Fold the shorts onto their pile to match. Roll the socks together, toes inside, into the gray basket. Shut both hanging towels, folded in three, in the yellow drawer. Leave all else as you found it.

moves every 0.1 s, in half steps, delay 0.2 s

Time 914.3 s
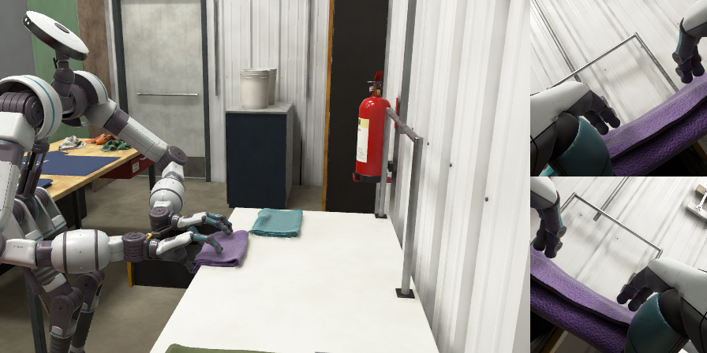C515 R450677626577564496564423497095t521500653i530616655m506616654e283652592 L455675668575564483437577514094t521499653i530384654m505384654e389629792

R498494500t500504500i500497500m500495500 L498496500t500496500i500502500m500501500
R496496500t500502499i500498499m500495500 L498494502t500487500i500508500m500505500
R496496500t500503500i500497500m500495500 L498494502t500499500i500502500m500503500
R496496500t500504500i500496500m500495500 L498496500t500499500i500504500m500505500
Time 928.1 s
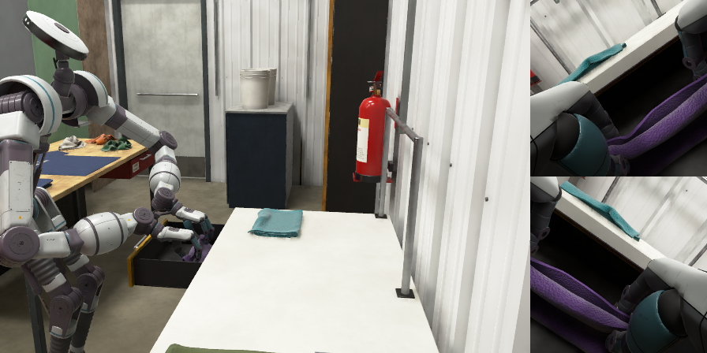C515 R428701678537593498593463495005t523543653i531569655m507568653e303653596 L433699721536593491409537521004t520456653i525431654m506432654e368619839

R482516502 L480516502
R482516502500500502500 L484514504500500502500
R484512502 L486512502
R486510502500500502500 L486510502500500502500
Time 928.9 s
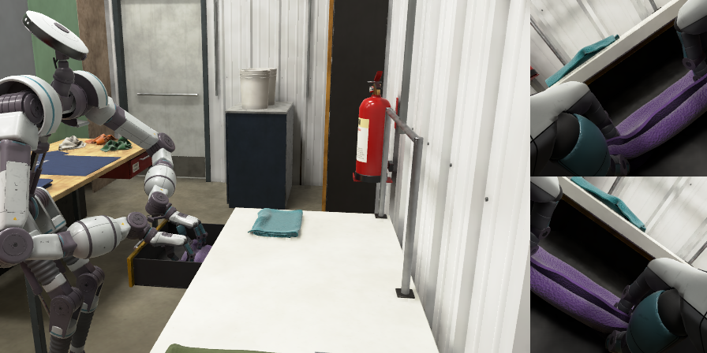C515 R421707679535594498594465495005t523543653i531569655m507568653e297654597 L426705722534594492408535520004t520457653i525431654m506432654e365621839

hold
Rt502530488i498483493m500494497 Lt505471489i504518493m500507497
Rt500504497i498505499m499512501 Lt502496498i503497499m499488501
R500502500500500502500t499475501i499526501m499529502 L502500500500500502500t500526501i503471501m500473501
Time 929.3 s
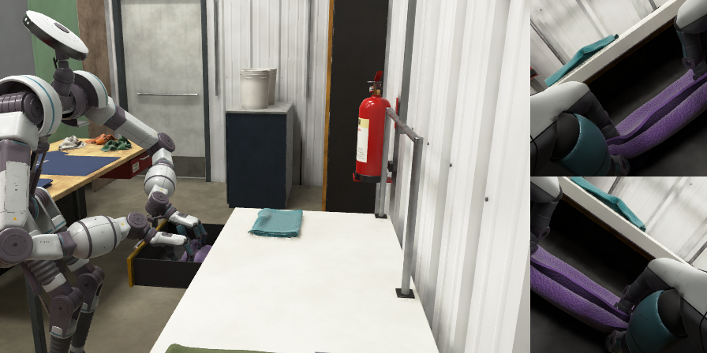C515 R421707679535594498594465495005t523543653i531569655m507568653e297654596 L426705722534594493408534521004t520457653i525431654m506432654e365621839

R500500500t499464500i499531501m500532501 L500500500t500537500i501464500m500469500
Rt499465500i500531500m500523500 Lt500535499i501468499m501478500
R500498500500500502500t499483499m500514499 L498500500500500502500t500516499i501485499m500484500
Ri500507499 Lt500503500i500496500
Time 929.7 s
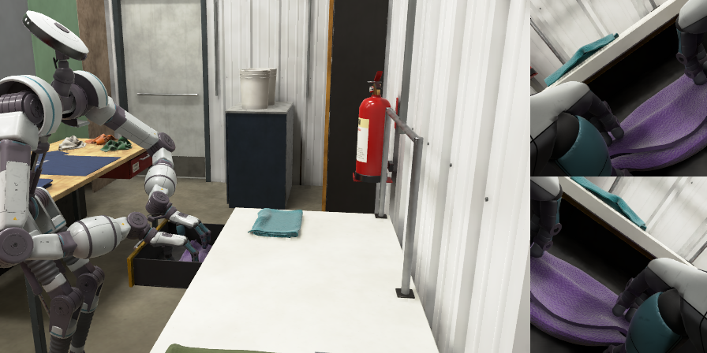C515 R421707679534594498594466495060t522517654i530597656m506599655e298654596 L426705722533594493408534520062t521484654i529400655m506403655e366621839

R498500500t500496500 L500498500t500499500
R498500500500498502500 L498498500500500502500
R498500502
R498498502500500502500 L498498500502500502500
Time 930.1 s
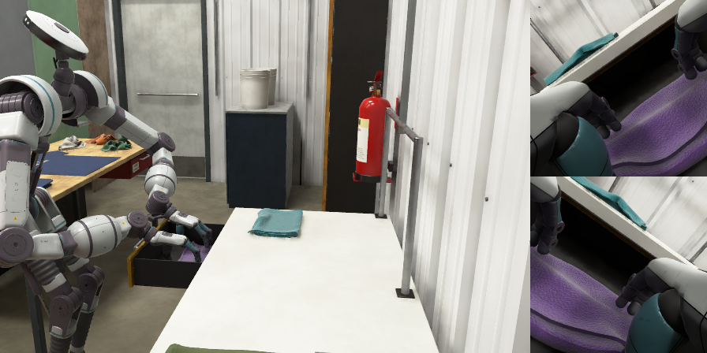C515 R420706679533594498594467495080t521508653i530608655m506608654e298653596 L426705722532594493408533520080t521493653i530392655m506391655e366621839

Rt500499499 L498498500502500502500
R498496500500500502500 L498496500
Rt500501500 L498498500500500502500
R496496500500500502500t500502501 L496498500500500504500
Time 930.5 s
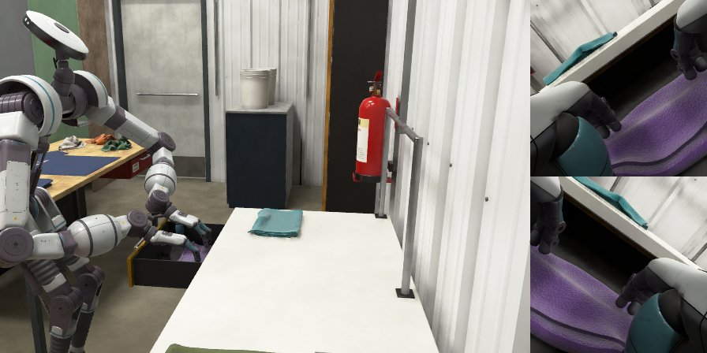C515 R420706679531595498595469495082t521506653i530608655m506608654e298653596 L425705722530595493407531521080t521492653i530392655m506391655e366620839

L496498500
R496496500500500502500t500501500 L496496502
R496496500500500504500 L496496502500500502500
L496496500
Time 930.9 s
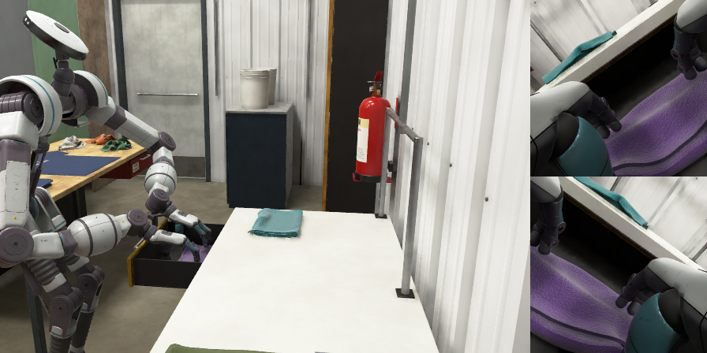C515 R419706679530595498595470495080t521508654i530608655m506608654e298653595 L425704722529596493407530521080t521492653i530392655m506391655e366620840

R496498502 L496496500502500502500
R496498502500500502500 L496496500502500504500
R494496500502500504500 L496496500
R496496500 L496496502500500502500
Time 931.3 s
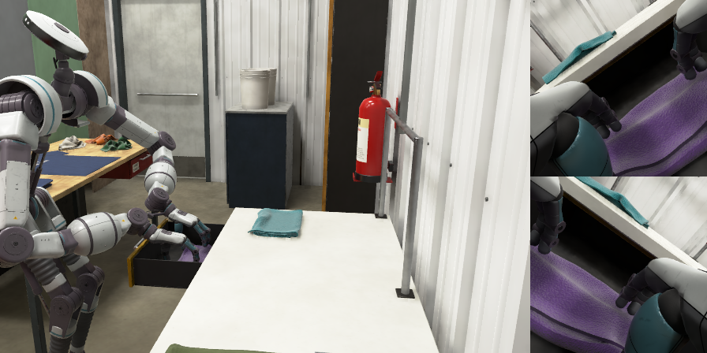C515 R418705679529596498596471495080t521508653i530608655m506608654e299653595 L424703723527596494406528521080t521492653i530392655m506391655e366620840

R496496500500500502500 L496498502500500502500e506492502
R494494502500500502500 L494496502500500504500
R490494502500500504500 L492494502
R486494502e502496492 L486492502502500504500
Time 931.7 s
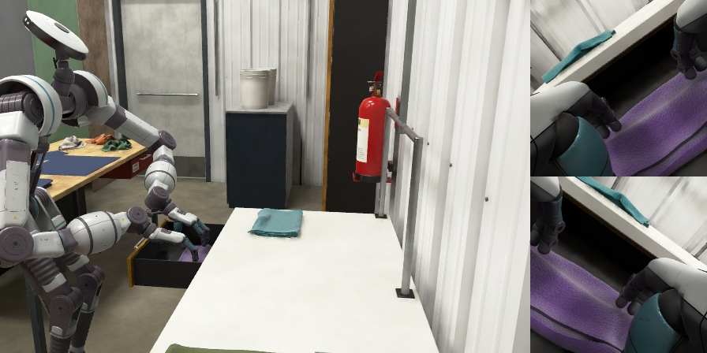C515 R417704679527596499596473495080t521508653i530608655m506608654e299652595 L423703723526596494406526521080t521492653i530392655m506391655e367619841

R484490504500500504500 L482490502
R482488502 L482488502
R482486502500500504500 L482486502500500504500
R480486502500500504500 L482484502
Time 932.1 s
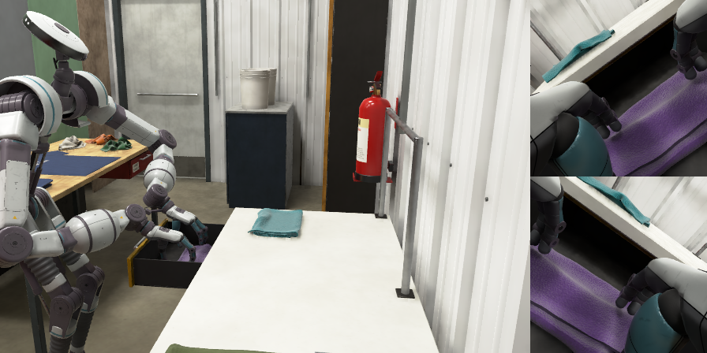C515 R414702680524597499597476495080t521508653i530608655m506608654e299652593 L420701723524597495405524521080t521492653i530392655m506391655e367618841

R486484502500500504500 L484484502502500504500
R490480502500500504500 L490482500502500504500
R496478500500500504500 L496478500502500504500
R500474500500500504500 L500474502500500504500e510480506
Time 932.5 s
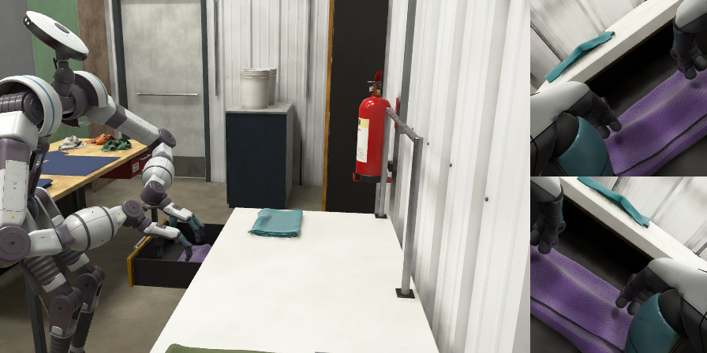C515 R411699680522598499597478495080t521508653i530608655m506608654e298651592 L416698724521598495405522521080t521492653i530392655m506391655e366617843

R500468500500500506500 L500468502500500506500
R500460498500500506500 L502460502502500506500
R500456498500500506500e522490490 L502456500502500506500
R502452498500500506500e526488491 L502452500502500506500
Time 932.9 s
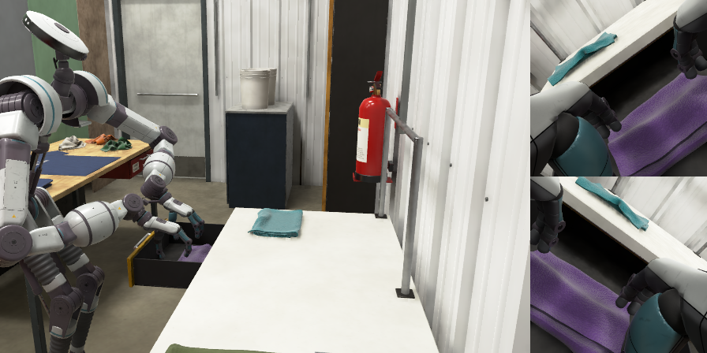C515 R410694680519598499598481495080t521508653i530608655m506608654e300650591 L416692724518598496404519521080t521492653i530392655m506391655e368613844

R502452498500500506500e526490493 L502452502502500506500
R504452498500500506500e524492494 L504452502502500506500
R504452498500500506500e526494497 L504452504502500506500
R510448500500500506500e532494501 L510448502500500506500
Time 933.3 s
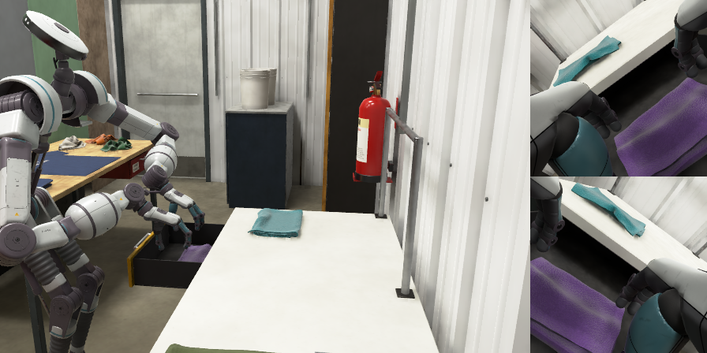C515 R410684680515599499599485495080t521508653i530608655m506608654e304648590 L416682724514599497403515522080t521492653i530392655m506391655e370609845

R514448502500500506500e538494505 L514450504502500506500
R522446502500500506500e546494509 L522446504502500506500
R528446503500500508500e552494511 L528446505502500506500
R532444505502500508500e556494515 L532444507502500506500
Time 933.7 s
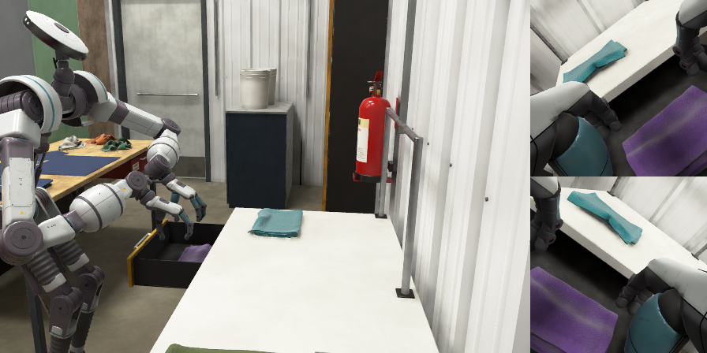C515 R412674680511599499599489495080t521508653i530608655m506608654e310647590 L418672725510599498403511522080t521492653i530392655m506391655e372603847

R532442505500500508500e560492517 L534442507502500508500
R526452505e548492515 L528452507
R514474502500500502500
hold
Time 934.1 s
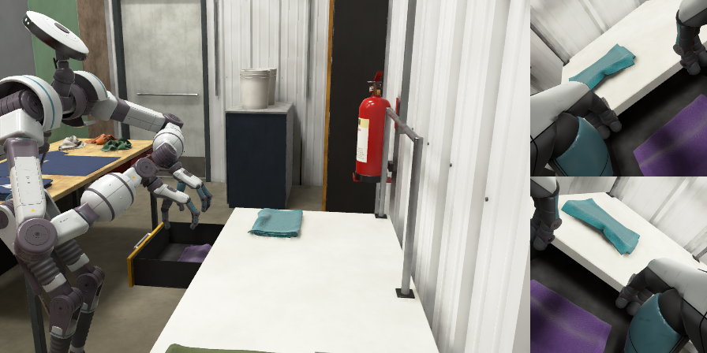C515 R418662680506600500600494495080t521508653i530608655m506608654e321645592 L424661726506600499403506522080t521492653i530392655m506391655e376596848

hold
hold
R510496502 L510494500
R518492504 L520492502
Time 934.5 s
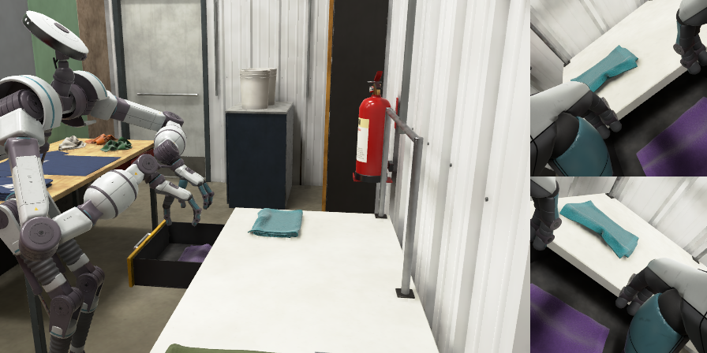C515 R419661681506600500600494495080t521508653i530608655m506608654e324645593 L425659727505600499403505522080t521492653i530392655m506391655e377594848

R526488505 L528488505
R530488507 L530490507500502502500
R534486507 L532486507
R536486509 L538486507e508482502
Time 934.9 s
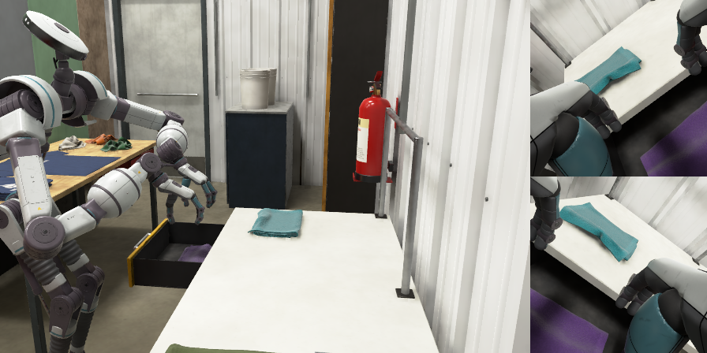C515 R423659681505600500600495495080t521508653i530608655m506608654e327645594 L429658727505600499403505522080t521492653i530392655m506391655e377593848

R540486509 L542486507e508482502
R544484509500500500500 L546486509500502500500e508482500
R548488509 L548486509e508486500
R550488511 L552488509500502500500e508486500
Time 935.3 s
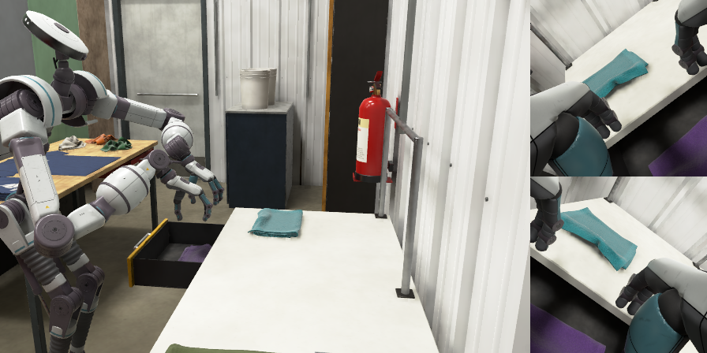C515 R430656683505600500600495496080t521508653i530608655m506608654e333644598 L436655729504600499403505523080t521492653i530392655m506391655e379590848

R554490511500500502500 L556490511500502500500
R558488511 L560488511
R558492513 L560494511500502500500
R560494511e542486521 L562496509
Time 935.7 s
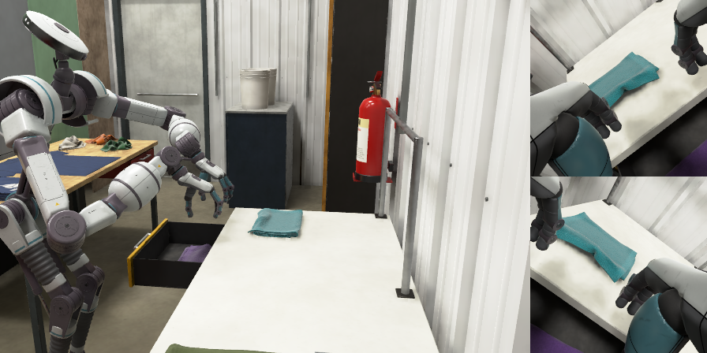C515 R441654685504600500600496496080t521508653i530608655m506608654e341643603 L447652730504600499403504524080t521492653i530392655m506391655e381587847

R564496511 L566496511500502502500
R568498511500500500500 L570498511500504502500e516486488
R574502516 L576502514e518488484
R580506516500500502500 L582506514500504500500e522492480
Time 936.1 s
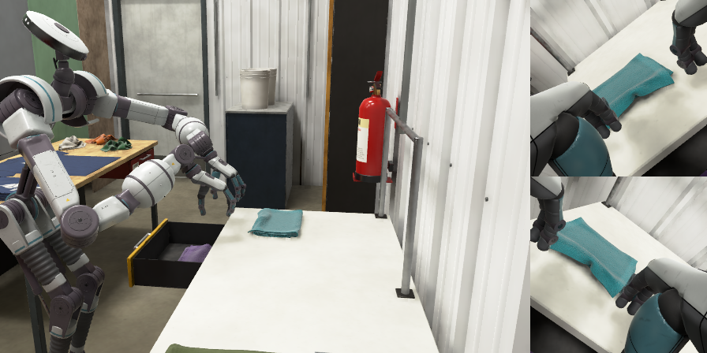C515 R453653688504600499600496496080t521508653i530608655m506608654e350640608 L460651733503600499403503526080t521492653i530392655m506391655e383586845

R584510516 L588510514500504502500e524498476
R588512514 L590512514500504502500e527498471
R586514514502500500500 L588514514e525498469
R576516512 L580516514500502500500
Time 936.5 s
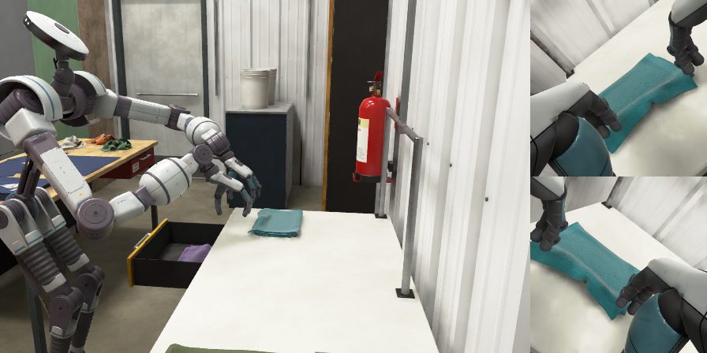C515 R469654691501600499600499496080t521508653i530608655m506608654e360637615 L477653735501600500404501529080t521492653i530392655m506391655e388584841

R564518509500500500500 L564520509500504500500
R550520507500500500500 L552520507
R534518505 L534520505
R520518500 L520518502500500500500
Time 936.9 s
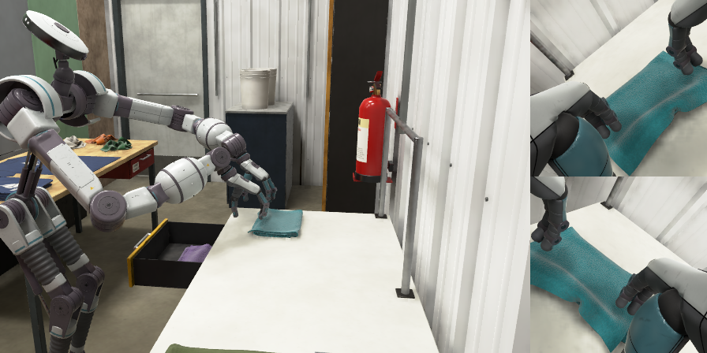C515 R484657693500600500600500496080t521508653i530608655m506608654e369632624 L492656737500600500405500531080t521492653i530392655m506391655e393584835

R510518500 L510518498
R506520500 L508518498
R504522500 L506520500
R506522500 L504520500
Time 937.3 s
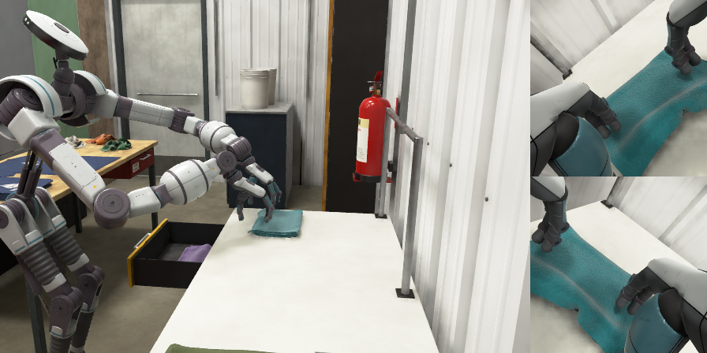C515 R488661693500600500600500496080t521508653i530608655m506608654e371631627 L496660737499600500405500531080t521492653i530392655m506391655e395586831

R504520498 L504520500
R502520498 L502520500
R502520498 L502518498
R502518500 L500516498e502502496
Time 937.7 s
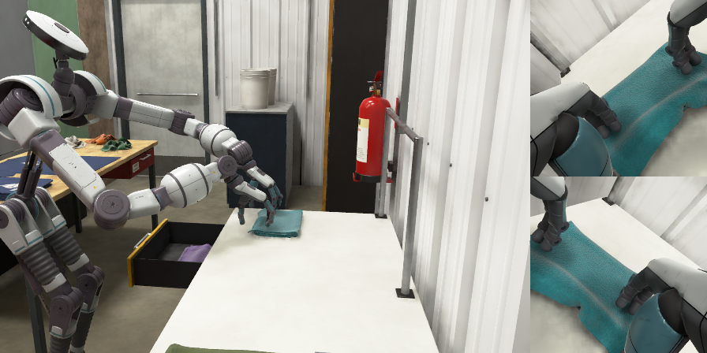C515 R489665693500600500600500496080t521508653i530608655m506608654e370632628 L497664738500600500405500531080t521492653i530392655m506391655e395588830

R502516500 L500516500e502500498
R500514500 L500514502
hold
Lm500501500
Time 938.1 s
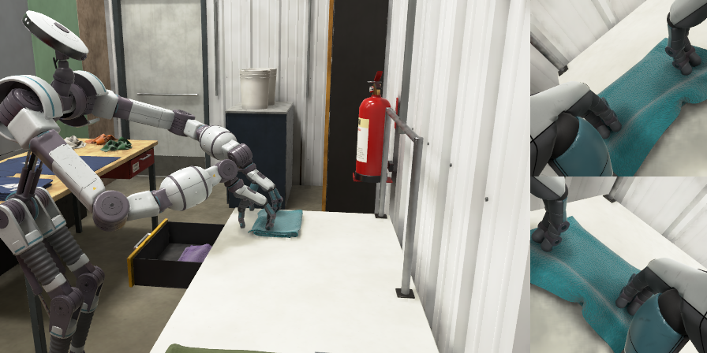C515 R490669693501600500600499496080t521508653i530608655m506608654e369634628 L497667737500600500405500531080t521492653i530392655m506391655e395589829

Lm500501499
L502504500
hold
Rm500501501
R500506500 L500502500
L498504500i501500500
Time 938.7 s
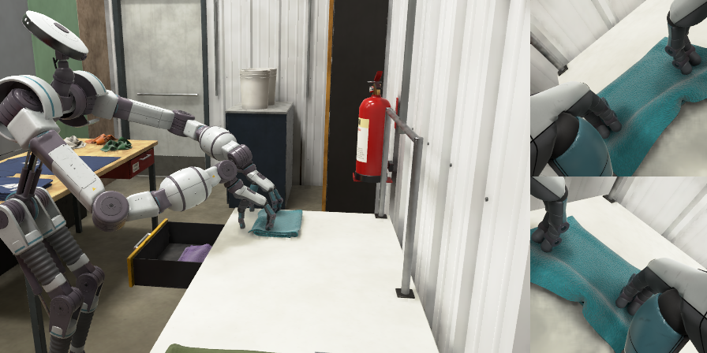C515 R489669693501600500600499496080t521508653i530608655m506608654e369634628 L497668737500600499405500531080t521492653i530392655m506392654e395589829

R498508498 Lm500501501
R496508498 L496504500
R492508498 L494502498
R490506496 L490504496
R486506494e496500488 L488504494
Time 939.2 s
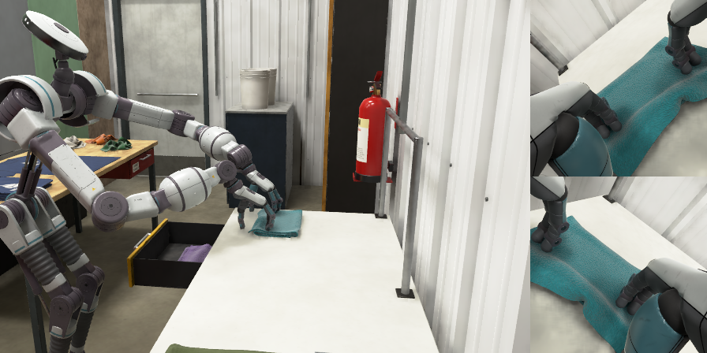C515 R489669693502600500600498496081t521508653i530609654m506609655e369634628 L497668737500600499405501531080t521492653i530392655m506391655e395589829

R484508494 L484502494
R480508492m500498500 L480502492i500500499
R478508490500500504500 L478502492
R476506490i500498500m499497500 L476504490
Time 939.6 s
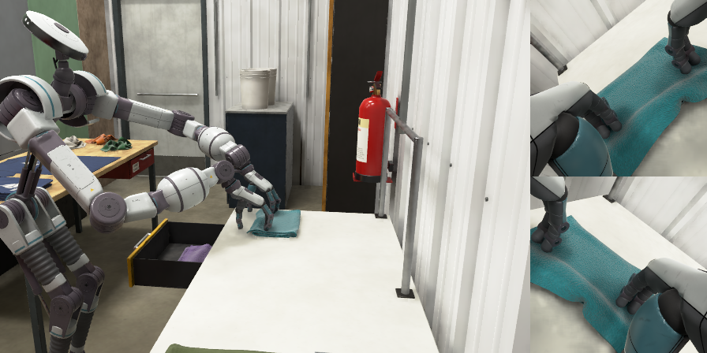C515 R487669692502600500600498496082t521508653i530609654m506610655e367635626 L495668737501600499405501531080t521492653i530392655m506391655e394590830

R476506490 L476502490
R476506490i500497500m499497500 L476502490i500501501
R478506490m500497500 L478502492502498502500
R480508492500498504500i500498501m500497500 L480504492
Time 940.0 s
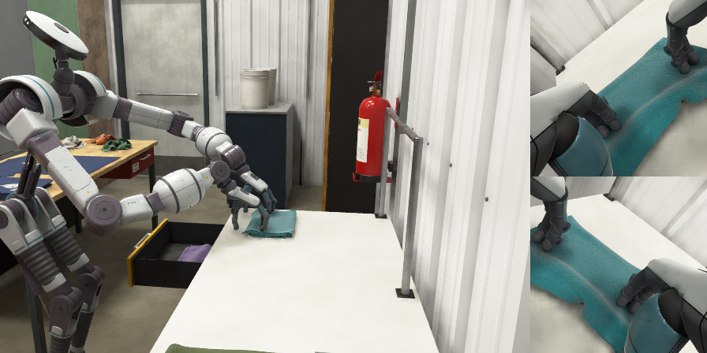C515 R483669691502600500600498496081t521508653i530609654m506610655e364636623 L490668735501600499405501531080t521492653i530391654m506392655e393591832

R484506494 L486504494
Li499501500
hold
hold
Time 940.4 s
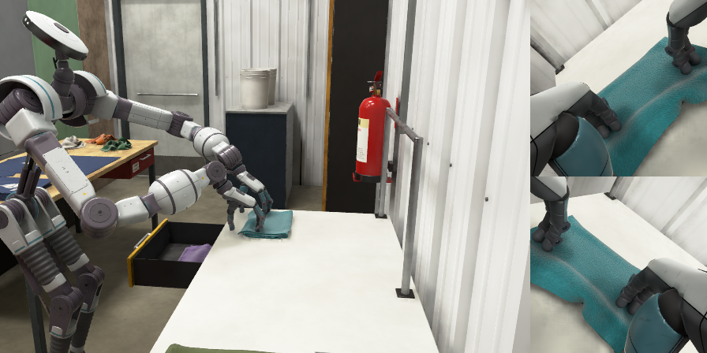C515 R479669689502600500600498497080t521508653i530609655m506608654e362637620 L486668733500600500405500530080t521492653i530392655m506392655e392591832

R494508498i500498500 L492504498m500501499
R486508496 L486504496
R480508494i500498499 L480504494i501501500
R476506492 L478502494e496496506
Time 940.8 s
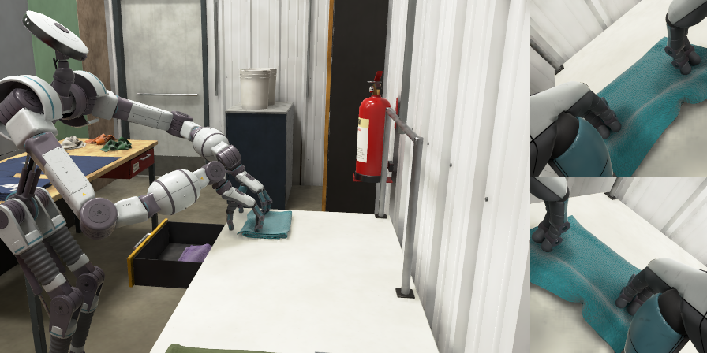C515 R478669689501600500600499497080t521508653i530608655m506608654e361637620 L485668733500600500405500530080t521492653i529392655m506392654e392591832

R474506489 L474502491m501501501e496496508
R472506489 L474502491500498500500e496500506
R472508489500498502500 L470504489
R470506489 L470502489m500501500
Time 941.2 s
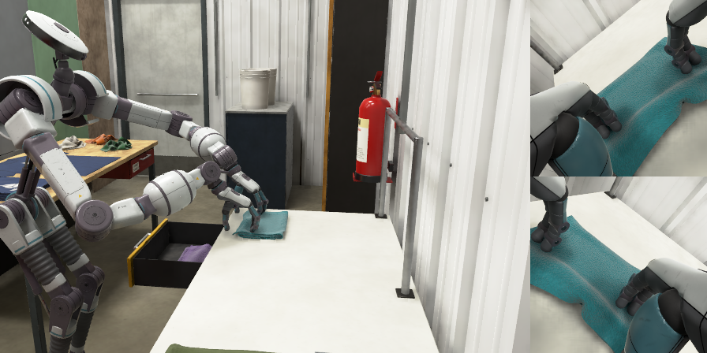C515 R474669687501600500600499497079t521508653i530607654m506608654e358638617 L481668732500600500405500530080t521492653i530392655m506392654e391591834

R468508489m500499500 L468502489i500500501
R466506489 L466502489
R464506487i500499501e480502476 L464502487500498502500
R464506487500498504500 L464504487i500500499
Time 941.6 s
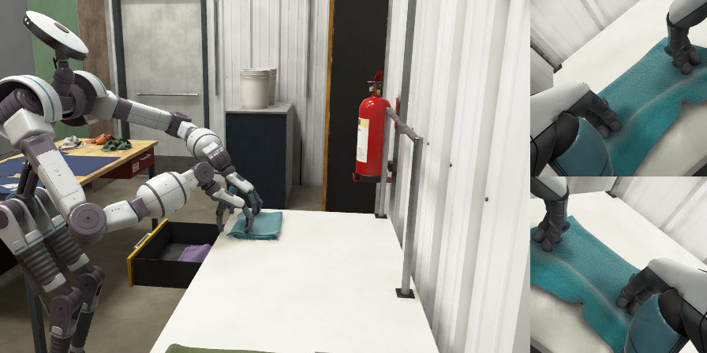C515 R468669685502600500600498498080t521508653i530608654m506608654e354640613 L475668730501600500404501529080t521492653i530392655m506392654e389592835

R464506487 L462502487
R462506487i500499500 L462502487
R462506485 L462502487m499501500e498500504
R464506487 L464502487e498500502
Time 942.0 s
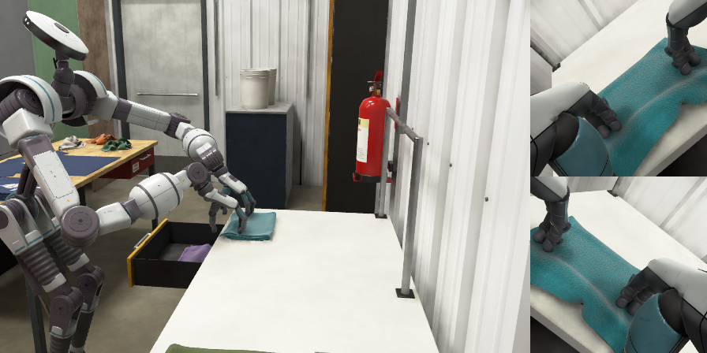C515 R461669683502600500600498499080t521508653i530608655m506608654e350641609 L468668727501600500404501528080t521492653i530392654m506392654e388594837

R466508487500498504500 L466502489500498502500e498502502
R466506487m500499501 L466502487e496504500
R466506487 L466504487
R466506489 L468500489i500501500
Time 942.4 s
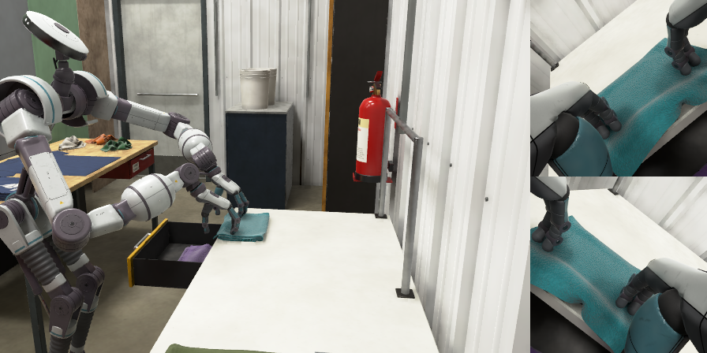C515 R455669681502600500600498500080t521508653i530608655m506608654e345642604 L461668725501600499404501527080t521492653i530392654m505392654e387594837

R468508489 L470504491m501500500
R472506489m500498500 L472502491
R474508489500498504500 L476502492502498502500
R476508490 L478502492i500501501
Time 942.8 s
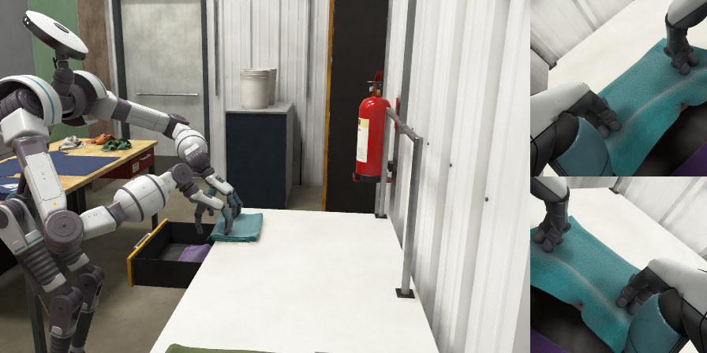C515 R449669679502600500600498500081t521508653i530609655m506609655e340642601 L454668723501600499404501527080t521492653i530392654m506392654e386595838

R480506492 L482502492
R482506494 L484502494500500500500
R486506496500500498500m500498500 L488500496498500496500m500501501
R490504498500502492500t500498500i499500500m499500500 L492500500496500492500t500502500i500498500m500498501
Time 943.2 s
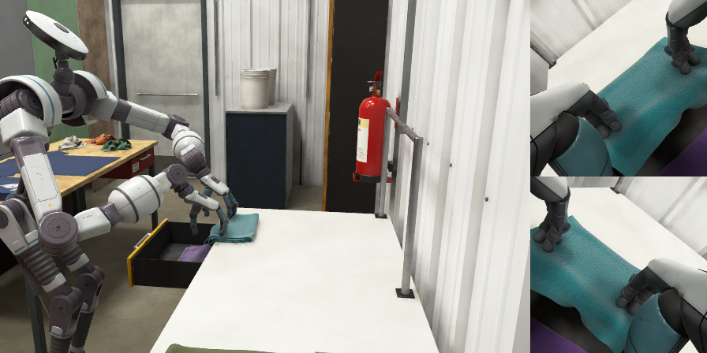C515 R444669677502600500600498501081t521508653i530609655m506609655e336642598 L450668722500600500404500526080t521492653i530392655m506391654e385596838

R492504500500502488500i500501500m499501500 L494500502496498486500i500497500
R490504500500502484500 L494500502496498484500t500502500m500498500e486508514
R488508500500500482500t500496500i500504499m500504499 L492504502494500480500t500504500i500495499m500495499
R488510502500502480500t500499500i500502499m500502499 L492508502494500478500t500502500i500498499m500498499
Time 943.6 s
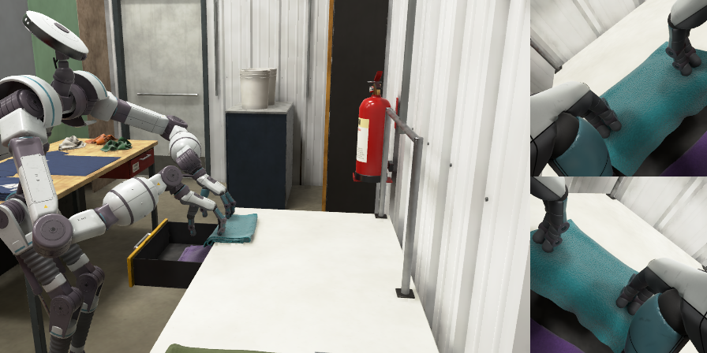C515 R443669677509600500600491500082t521506653i530609655m505609655e332644597 L448668721508600498404508525083t521494653i530390655m506390655e383598839

R492514502500502476500t500496500i500505500m500505500e456512493 L490514502494498476500t500505500i500496500m500496500
R490516502501502474500t500499500i500501500m501502500 L492516502494498476500t500502500i500499500m500499500
R490518500499502472500t500496500i500503500m501504500 L492518502493498474500t500505500i500496500m500496500
R492520500499502472500t500499500i500501500m500501500 L492520500493498474500t500502500i500499500m500498500
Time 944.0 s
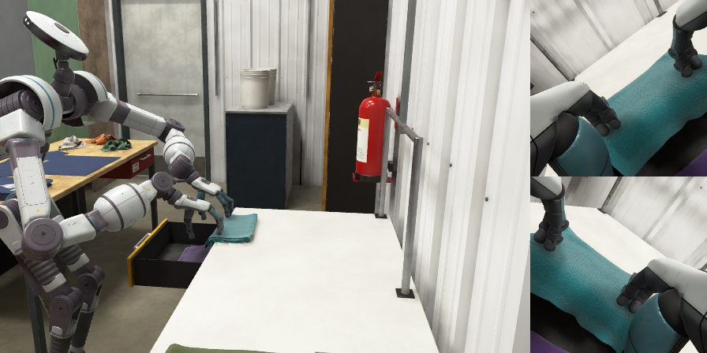C515 R442671677524597500597476499090t521503653i530614654m505614654e324646595 L447669722523597494406524524091t521498653i530386655m506386655e379602842

R494522502499502472500t500496500i500504500m500504500 L492522500495498472500t500505500i500495500m500495500
R494520502501502472500t500499500i500501500m500500501 L494520500495498472500t500501500i500498500m500498500e472534501
R494520502501502472500t500496500i500503500m500503500 L496520500495500472500t500504500i500496500m500496500e474532499
R496520502499502474500t500494500i500506500m500507500 L498520500493500474500t500505500i500496500m500495500e474532497
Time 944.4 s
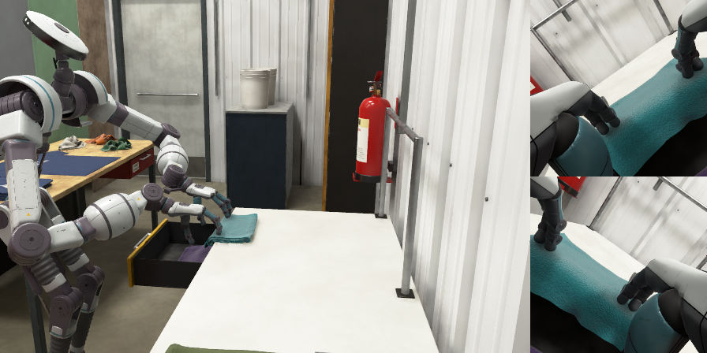C515 R441674677542591499591458498096t521500653i530616654m506617654e314650596 L446673721540591490412542522100t521503653i530382655m506382655e372609843

R500520502499502474500t500494500i500506500m500508500 L498520500494498476500t500504500i500496500e476534496
R502518502498502476500i500504500m500507500 L500516500494498476500
R504516500500502478500m500502500e466518523 L502514498494498478500
R504512500500502480500m500499500 L504514498496500482500
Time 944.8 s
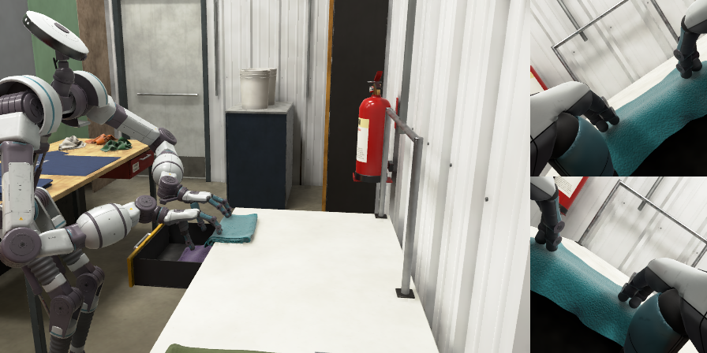C515 R441677677558582498582442497110t521494653i530623654m506624655e304655600 L447675721556582487420557519110t521507653i530377655m506377655e367615843

R504512500498502482500m500498500 L504512498496500484500
R502512502498500486500m500498500 L502510498496500486500
hold
R500502500500500496500 L502502500500498496500
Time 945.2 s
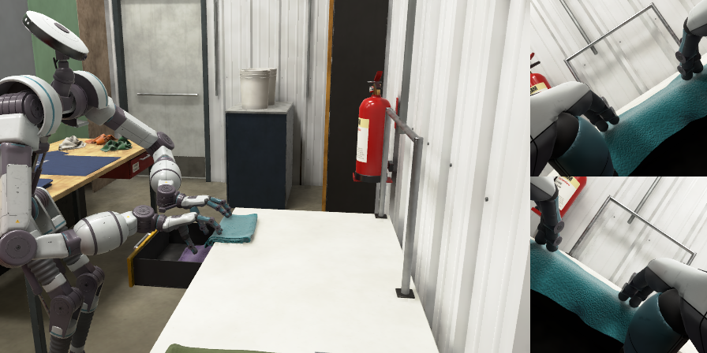C515 R442680678568573496573432497111t521493653i530624654m506624654e297658605 L448678721566574484428567516110t521507653i530377655m506377655e364620841

hold
hold
hold
hold
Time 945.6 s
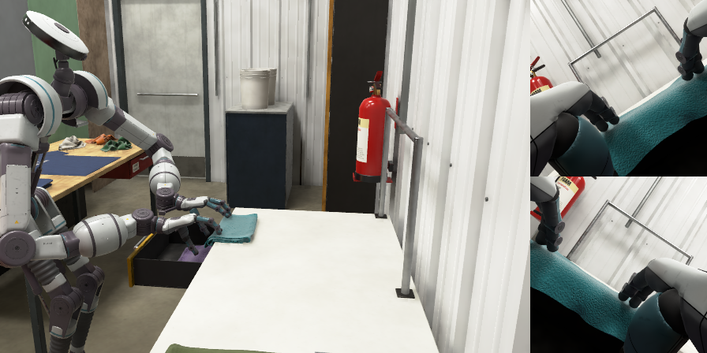C515 R443680678570571496571430497110t521493653i530624654m506624654e295659606 L448678721568572485430570516110t521507653i530377655m506377655e363622840

hold
R506500500500500498500 L504500498500500498500
R512500500500500496500 L510500496498500494500
R516500500500500494500 L514502496498500494500
R516498500500500492500 L514502496498500492500
R514498500500500492500 L514500494498500492500
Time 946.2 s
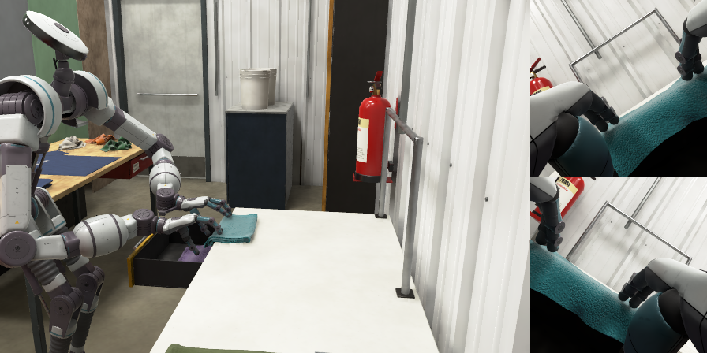C515 R444680678571571496570429497110t521493653i530624654m506624654e296660607 L449678721569571485431571515110t521507653i530377655m506377655e363623840

R514500498500500492500 L514500496498500492500
R514498500500500492500 L514500496498500494500
R516498500500500494500 L514500496498500494500e508500492
R522498498500500496500 L522500496
